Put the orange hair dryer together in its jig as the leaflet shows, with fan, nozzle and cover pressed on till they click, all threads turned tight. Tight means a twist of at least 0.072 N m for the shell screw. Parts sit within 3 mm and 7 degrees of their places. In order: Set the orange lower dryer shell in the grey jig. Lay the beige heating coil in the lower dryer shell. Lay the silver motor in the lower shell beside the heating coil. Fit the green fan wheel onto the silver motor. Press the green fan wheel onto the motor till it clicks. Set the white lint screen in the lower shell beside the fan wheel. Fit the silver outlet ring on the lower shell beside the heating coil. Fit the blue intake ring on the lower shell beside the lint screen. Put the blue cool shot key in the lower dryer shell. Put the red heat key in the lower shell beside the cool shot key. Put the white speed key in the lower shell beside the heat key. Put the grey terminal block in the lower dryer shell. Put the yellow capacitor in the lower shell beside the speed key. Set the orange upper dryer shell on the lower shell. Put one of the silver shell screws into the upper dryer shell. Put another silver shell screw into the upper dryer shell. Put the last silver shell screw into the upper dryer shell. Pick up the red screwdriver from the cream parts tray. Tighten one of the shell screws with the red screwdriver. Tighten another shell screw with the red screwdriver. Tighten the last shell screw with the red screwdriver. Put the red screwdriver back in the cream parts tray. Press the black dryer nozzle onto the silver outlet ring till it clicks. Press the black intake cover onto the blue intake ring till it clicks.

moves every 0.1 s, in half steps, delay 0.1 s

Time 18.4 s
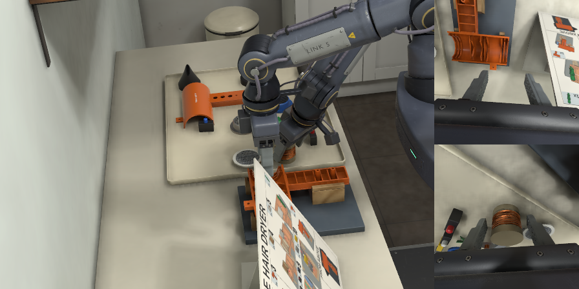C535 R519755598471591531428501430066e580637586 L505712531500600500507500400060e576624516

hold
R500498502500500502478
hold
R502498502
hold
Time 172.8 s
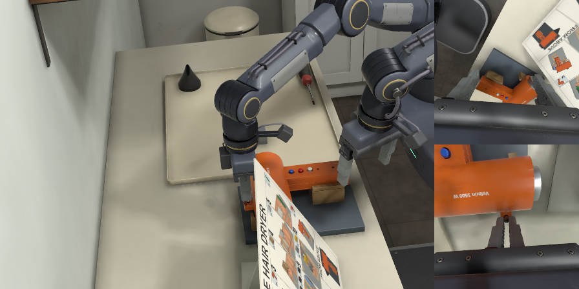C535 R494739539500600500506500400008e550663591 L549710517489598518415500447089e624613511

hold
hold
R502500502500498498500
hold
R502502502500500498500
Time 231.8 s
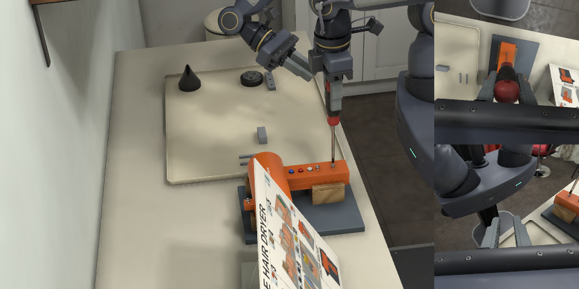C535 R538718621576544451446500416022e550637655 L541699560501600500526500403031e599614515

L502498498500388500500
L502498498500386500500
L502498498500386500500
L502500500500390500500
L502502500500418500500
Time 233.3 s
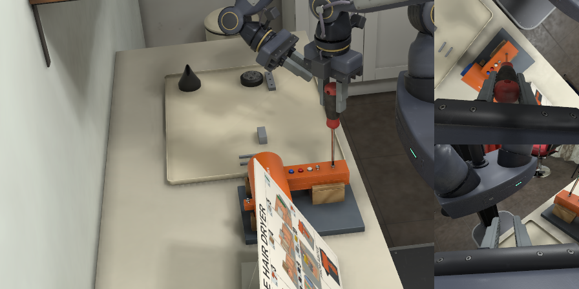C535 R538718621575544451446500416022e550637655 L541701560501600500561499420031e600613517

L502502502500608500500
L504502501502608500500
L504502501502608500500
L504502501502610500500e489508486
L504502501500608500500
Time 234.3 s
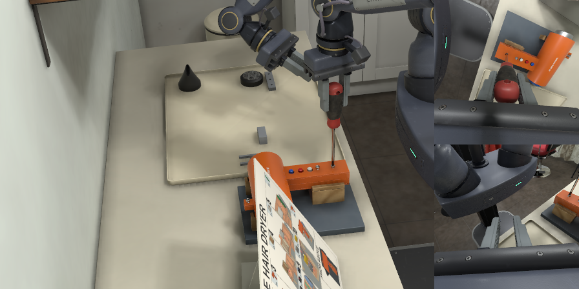C535 R538718621575544451446500416022e550637655 L542701560499600498404499474031e597615512

L504502497502610498500
L504502499502610500500
L504502499500606500500
L502502500500608498500
L502502500500608498500
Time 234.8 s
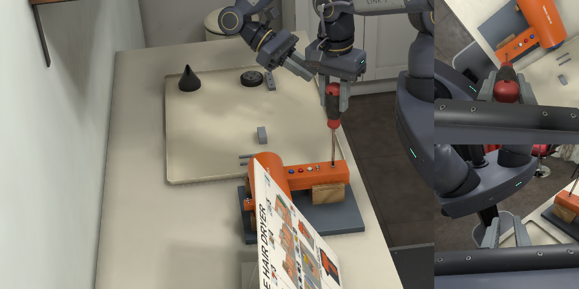C535 R538718621575544451446500416022e550637655 L542701560499600499425500566031e597617510

L502502498502606500500
L502502498502604500500e488514480
L502502500500566500500
L502502500500526500500
hold
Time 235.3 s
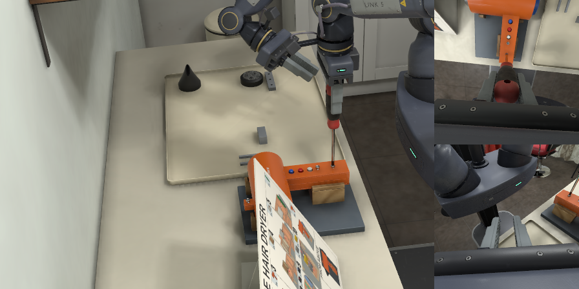C535 R538718621576544451446500416022e550637655 L542701560499600500492500600031e594619506

hold
L502494502
L502488502500494500500
L502488502500454500500
L504494499500412500500
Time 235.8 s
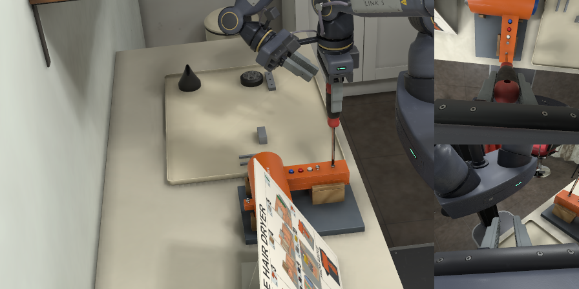C535 R538718621576544451446500416022e550637655 L542700560499600500487500599031e595619506

L504496499500394500500
L502498502500388500500
L500498502500386500500
L502498502500386500500
L502498502500390500500
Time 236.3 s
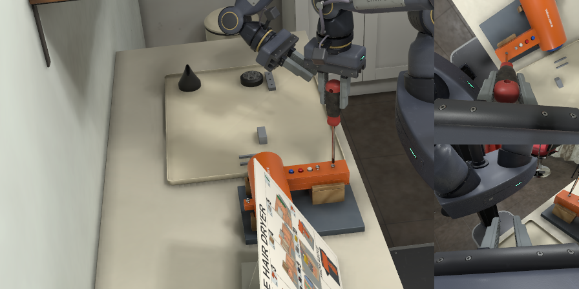C535 R538718621576544451446500416022e550637655 L542699560500600500409500542031e597617510

L502500500500390500500
L502500500500386500500
L502498500500388500500
L500498502500386500500
L500498500500386500500
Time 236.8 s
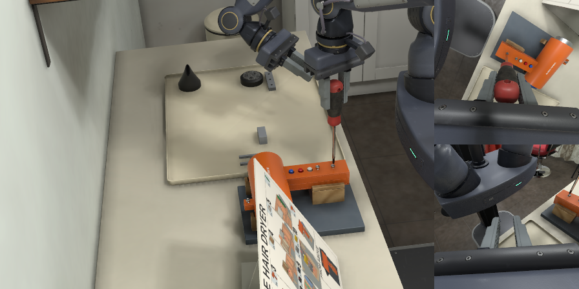C535 R538718621576544451446500416022e550637655 L542699560500600499416500445031e599615513

L500500500500386500500
L500498500500388500500
L502498500500386500500
L502498500500386500500
L502498500500386500500
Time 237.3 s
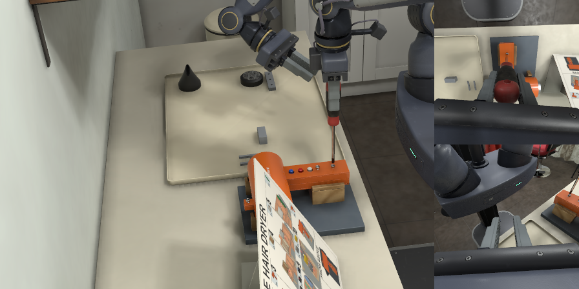C535 R538718621576544451446500416022e550637655 L541699560501600500506500400031e599614515

L500498498500386500500
L502498498500388500500
L502498498500388500500
L502500500500386500500
L502500500500392502500
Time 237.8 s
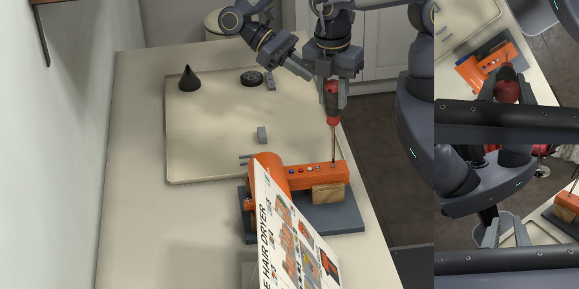C535 R538718621576544451446500416022e550637655 L541699560501600501589499455031e601613517

L504502499500418502500
L504504499500450500500
L502506500500476498500
L502508500500500500500
L502506500500542500500
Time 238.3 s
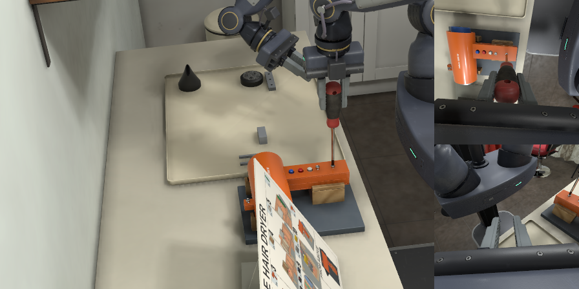C535 R538718621576544451446500416022e550637655 L541700560500600501600499506031e601612519

L502502502500582500500e490506490
L502502502500602500500
L502502500502606500500
L502502502502608500500
L502502502500608500500
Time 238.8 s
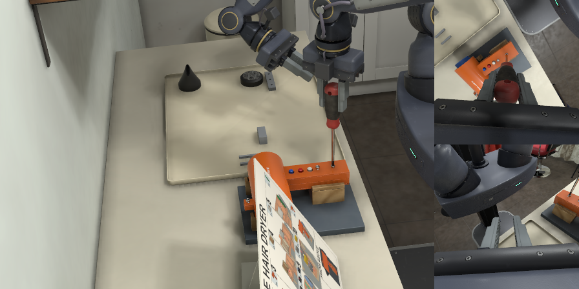C535 R538718621575544451446500416022e550637655 L541701560501600500575500434031e600613517

L502502502500608500500
L502502502502608500500
L502502502502608500500
L502502502502608500500
L504502501502610500500
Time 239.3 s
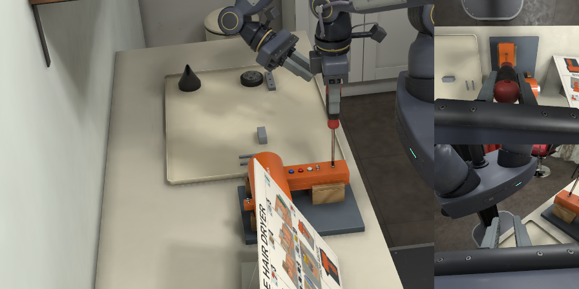C535 R538718621575544451446500416022e550637655 L541701560501600499488499401031e599614515

L504502501502610500500
L504502501502608500500
L504502501500608500500
L504502501502606500500
L504502499502608500500e488508484
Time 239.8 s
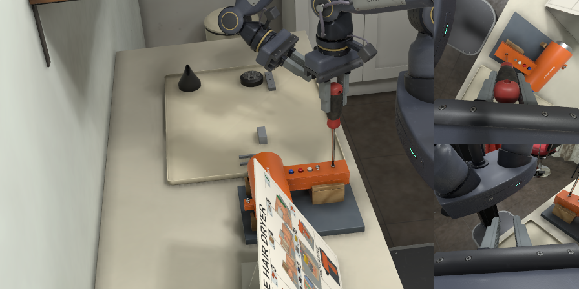C535 R538718621575544451446500416022e550637655 L542701560500600499410499456031e598615513

L504502499502610500500
L502502500502608498500
L502502500500608498500
L504502499500610500500
L504502499502608500500
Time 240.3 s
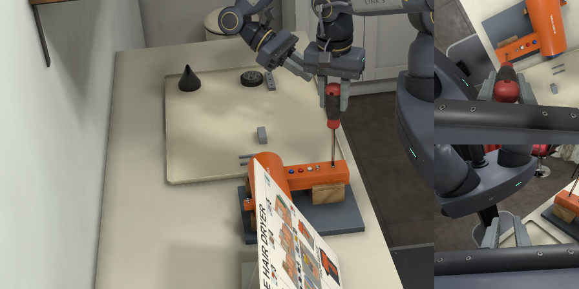C535 R538718621576544451446500416022e550637655 L542701560499600499413500550031e596617509

L502502500502608500500
L502502500500606498500
L502502500500602500500
L502502500502566500500
hold
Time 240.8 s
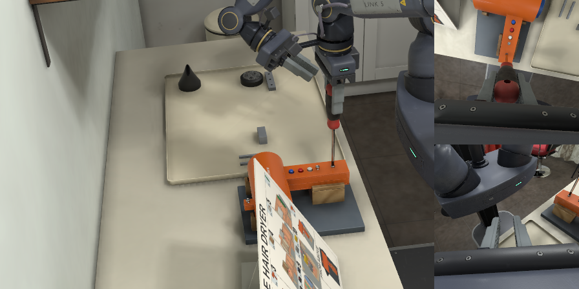C535 R538718621575544451446500416022e550637655 L542701560499600500488500599031e594619506

hold
L502502500500502500500
hold
L502500500
L502494500
L504486501500492500500
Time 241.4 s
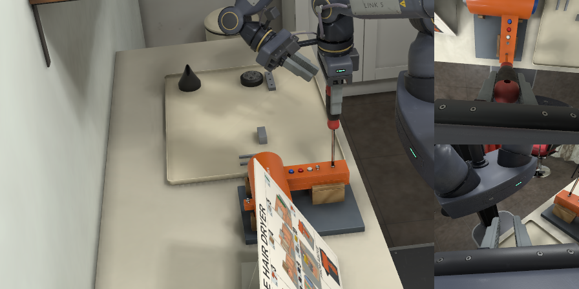C535 R538718621575544451446500416022e550637655 L542701560499600500493500600031e594619506

L504488501500454500500
L502494502500412500500
L502498500500392500500
L502498502500388500500
L502498502500386500500
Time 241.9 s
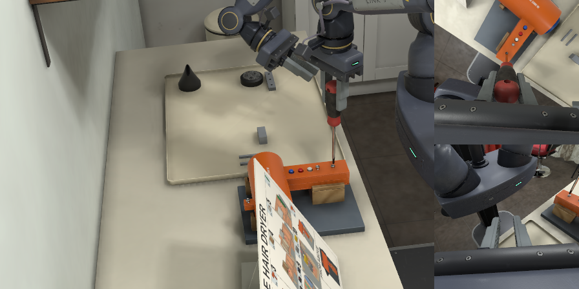C535 R538718621576544451446500416022e550637655 L542699560500600500435500576031e596617508

L502498502500388500500
L502498500500390500500
L502498500500386500500
L500498502500386500500
L500498502500388500500
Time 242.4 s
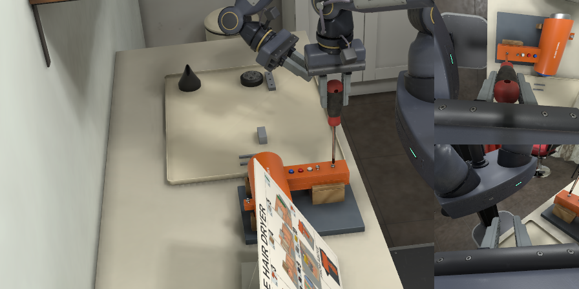C535 R538718621576544451446500416022e550637655 L542699560500600500401500483031e598615511

L500500500500386500500
L502500500500388500500
L502498500500386500500
L500498500500386500500e499500504
L500498500500386500500
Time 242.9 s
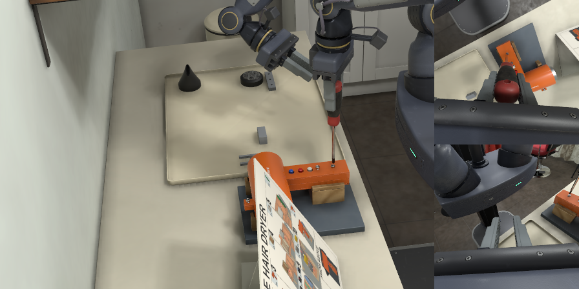C535 R538718621576544451446500416022e550637655 L541699560500600500465500406031e599614514

L502500500500388500500
L502498500500386500500
L502498498500386500500
L502498498500390500500
L502498500500388500500
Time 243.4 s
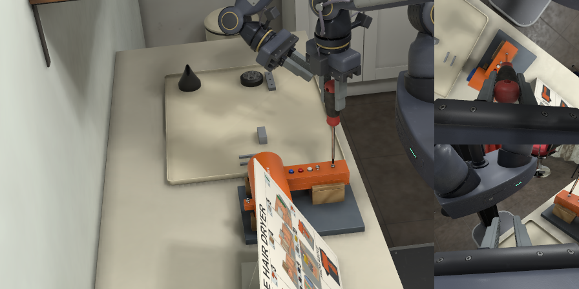C535 R538718621576544451446500416022e550637655 L541699560501600500563500422031e600614516

L502498500500388500500
L502500500500390500500
L502502500500418502500
L502504500500448502500
L502506498500474500500
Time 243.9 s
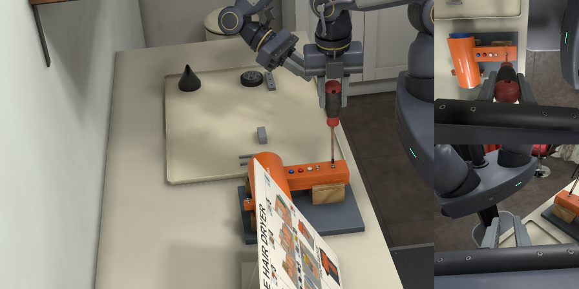C535 R538718621576544451446500416022e550637655 L541700560500600501600500500031e601613518

L502508500500498500500
L502506500500542500500
L502502502500584500500
L502502502500604500500
L502502502500608500500
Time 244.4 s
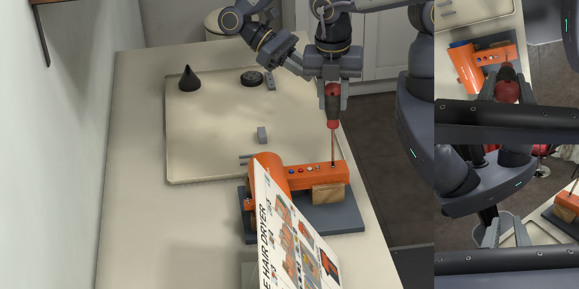C535 R538718621575544451446500416022e550637655 L541701560500600500595500468031e600613518

L502502502502608500500
L502502502502610500500
L502502502502608500500
L502502502500608500500e489508486
L502502502500608500500
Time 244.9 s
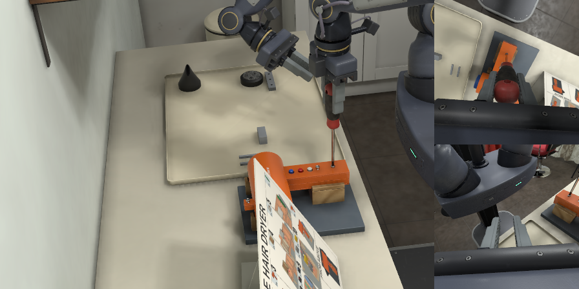C535 R538718621575544451446500416022e550637655 L541701560501600499526499403031e599614516

L504502501502608500500
L504502501502608500500
L504502501502610500500
L504502501502608500500
L504502499502610500500
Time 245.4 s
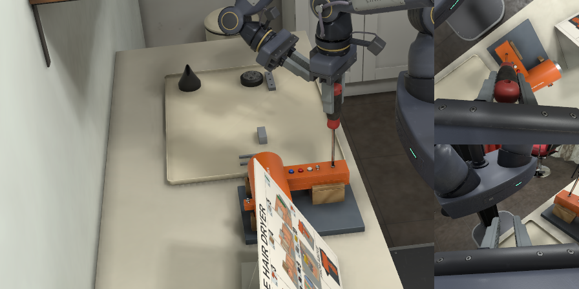C535 R538718621575544451446500416022e550637655 L541701560500600499434499425031e597615513

L504502499502608500500
L504502499500610500500
L504502501500610500500
L502502500500608498500
L502502500502606498500
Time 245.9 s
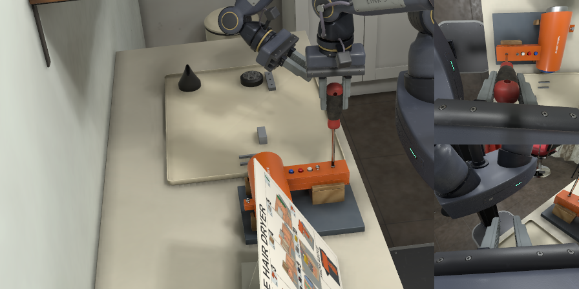C535 R538718621575544451446500416022e550637655 L542701560499600499401499514031e597616511

L504502499502606500500
L504502499500608500500e488512482
L502502500500608500500
L502502498502610498500
L502502498502600498500
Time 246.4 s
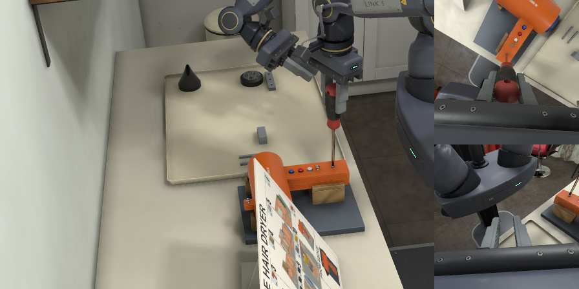C535 R538718621575544451446500416022e550637655 L542701560499600500456500590031e595619507

L502502500500566500500
hold
hold
hold
L502494500
L502486500500494500500
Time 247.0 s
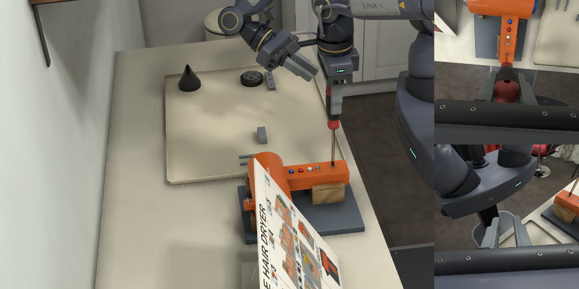C535 R538718621575544451446500416022e550637655 L542701560499600500493500600031e594620505

L504486501500454500500
L504494501500412500500
L502498502500392500500
L502498500500388500500
L502498502500386500500
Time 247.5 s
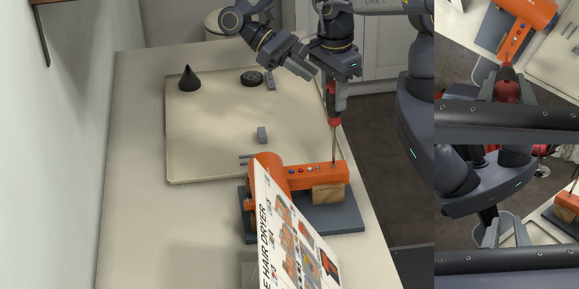C535 R538718621576544451446500416022e550637655 L542699560499600500444500583031e596618507

L502500502500388500500
L500498502500386500500
L502498500500388500500
L502498500500388500500
L502500500500386500500
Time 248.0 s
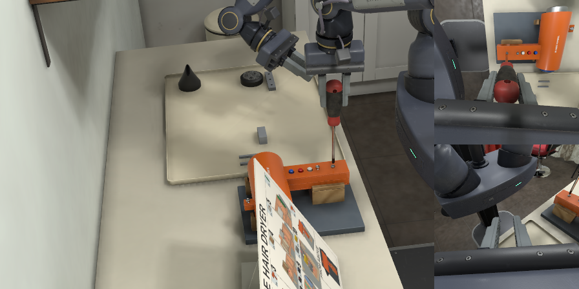C535 R538718621576544451446500416022e550637655 L542699560500600499400500493031e597616511

L500498502500386500500
L500498502500388500500
L500498500500388500500
L502498500500390500500
L502498500500388500500
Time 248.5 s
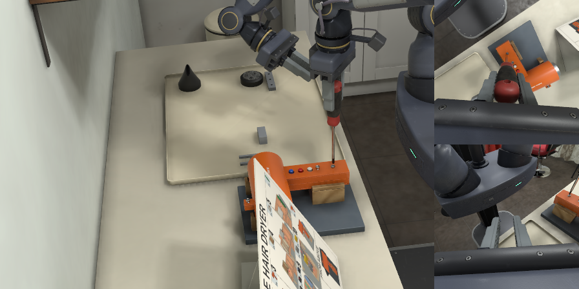C535 R538718621576544451446500416022e550637655 L541699560501600500456500410031e599615514

L500500500500388500500
L500500498500388500500
L502498498500388500500
L502498498500386500500
L502498500500386500500
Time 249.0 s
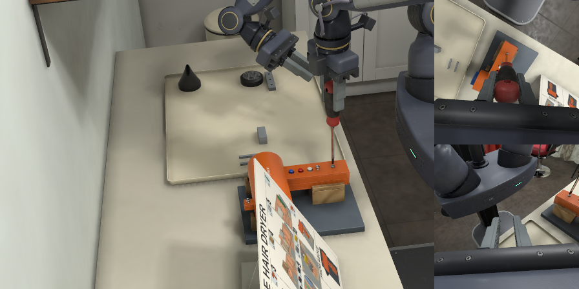C535 R538718621576544451446500416022e550637655 L541700560501600500554500416031e600614516

L502498500500386500500e500498502
L504498499500392500500
L504502497500418500500
L502504500500450500500
L502508500498474500500
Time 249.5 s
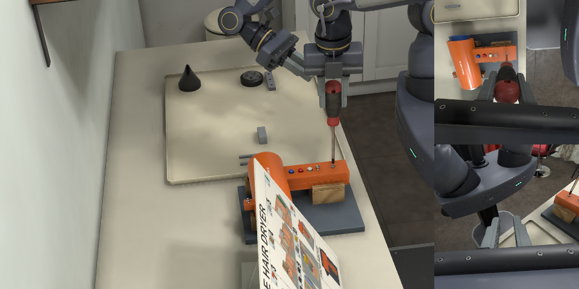C535 R538718621576544451446500416022e550637655 L541700560501600501600499496031e601613517

L502508500498500500500
L502506500500542500500
L502502500502582500500
L502502502500604500500
L502502502500608500500
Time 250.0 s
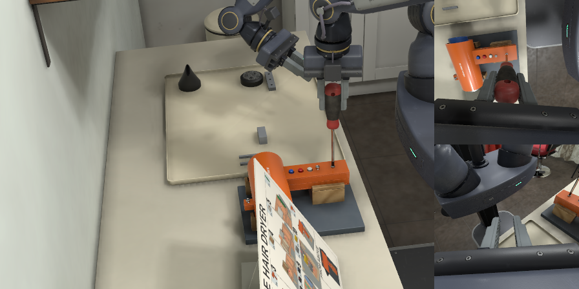C535 R538718621575544451446500416022e550637655 L541701560501600500597500477031e600613517

L502502502500608500500
L502502502502608500500
L502502502502610500500
L502502502502608500500
L502502502502608500500
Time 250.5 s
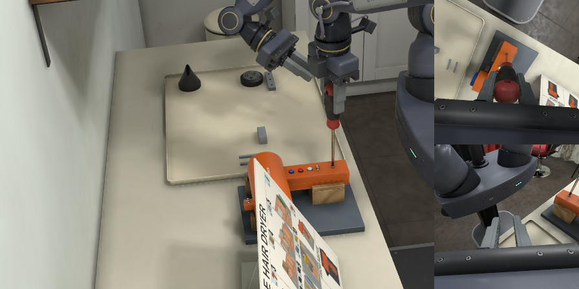C535 R538718621575544451446500416022e550637655 L541701560501600499535499407031e599614515

L504502501500610500500
L504502501502608500500
L504502501502608500500e491508486
L504502501502610500500
L504502501502606500500
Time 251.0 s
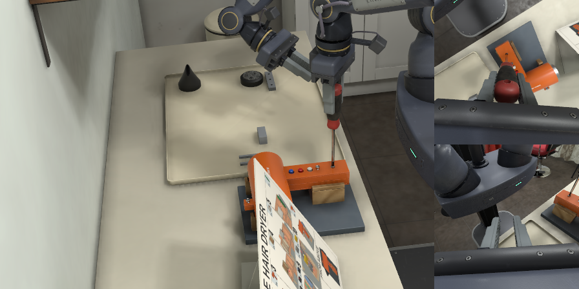C535 R538718621575544451446500416022e550637655 L541701560500600499441499419031e597615513

L504502501502610500500
L502502500500608498500
L502502500502608498500
L504502499502608500500
L504502499500608500500
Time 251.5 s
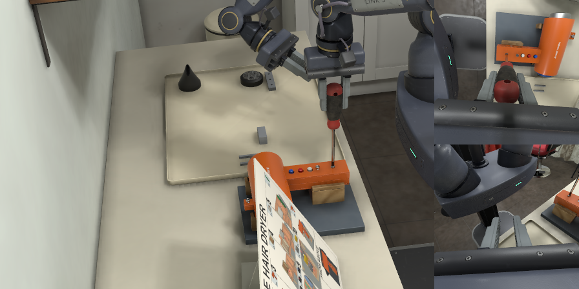C535 R538718621575544451446500416022e550637655 L541701560500600499400500503031e596617510

L504502499500610500500
L502502500502608498500e486512481
L502502500502610498500
L502502500500608500500
L504502499500600500500
